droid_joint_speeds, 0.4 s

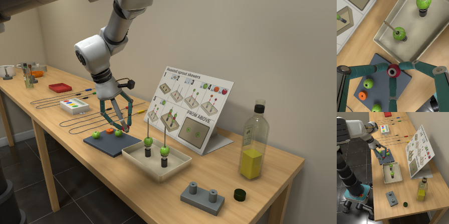R joints 112 12 -117 116 -103 55 79, 416 96 120, 31 18 -93, -81 -46 -36, 23, tips 0 -17 199, 17 10 199, -16 9 199. Torso joints 423. Camera 288 -672 474, 33 87 -36, 93 -36 0

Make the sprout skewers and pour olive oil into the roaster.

[0.18, 0.54, -0.09, -0.02, 0.28, -0.02, -0.58, 0.95, 0.000, 0.000, 0.000, 0.000, 0.000, 0.000, 0.003, 0.002, -0.001, -0.002]
